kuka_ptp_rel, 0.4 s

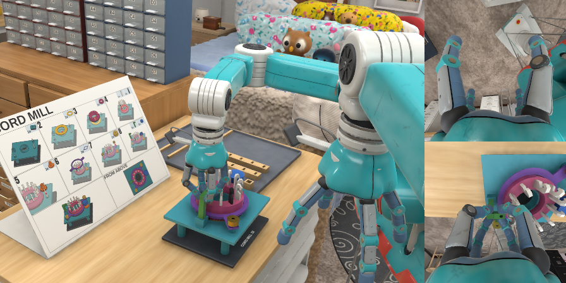R joints 80 57 -65 111 -89 93 59, 437 -200 872, 0 0 -100, -98 -19 0, 15, tips 0 -13 122, 14 0 122, 0 14 123, -15 0 122. L joints 107 62 -59 126 -57 98 2, 304 160 1045, 0 0 -100, 0 -100 0, 126, tips 0 73 123, 73 0 123, 0 -73 123, -73 0 123. Torso joints 339. Base. Camera 520 581 1380, -10 -89 -44, -99 9 5

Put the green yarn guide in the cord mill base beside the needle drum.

R: PTP_REL {A1 -0.34, A2 -0.10, A3 -0.20, A4 -0.12, A5 -0.41, A6 -0.29, A7 -0.14}
R: GRIP(0.0)
